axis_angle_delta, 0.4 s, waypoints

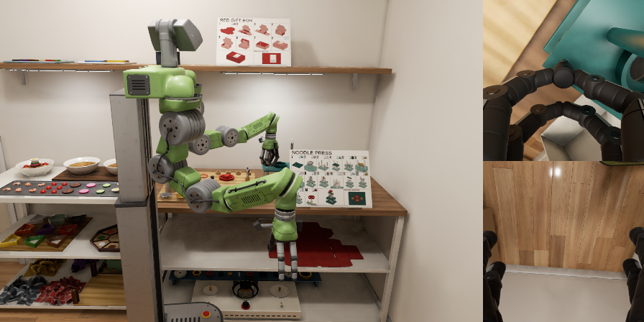R 379 -423 926, 0 0 -100, 0 100 0, 126, tips 18 -74 147, 18 74 147, -18 74 147, -18 -74 147. L 514 481 938, 0 0 -100, 86 52 0, 13, tips 18 14 145, 18 -15 145, -18 -5 141, -18 4 141. Base. Camera 150 -1282 1522, 11 95 -30, 99 -11 1

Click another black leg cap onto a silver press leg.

right position: 0.0 0.0 0.0; rotation: -0.89 0.46 0.06 0.1
left position: 0.1 0.2 -1.2; gripper: 0.0; thumb: 0.0 -3.5 -2.3; index: 0.0 4.8 -3.7; middle: 0.0 3.6 -2.9; ring: 0.0 -3.6 -2.9
base: 0.0 0.0 0.0
